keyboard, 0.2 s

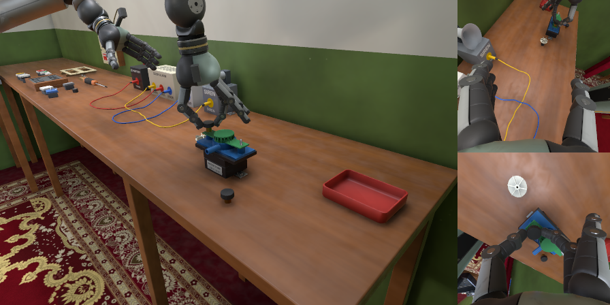R -59 233 637, 10 99 1, 99 -10 4, 21, tips 0 -20 144, 23 88 140, 0 19 147, -23 85 143. L -284 145 924, 63 59 -50, -56 -9 -82, 126, tips 0 76 145, 23 -74 147, 0 -74 147, -23 -74 147. Base. Camera 335, -2 44 90, 100 5 0

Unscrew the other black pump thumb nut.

R> r1 e4 thumb 0 -2 1 middle 0 4 1
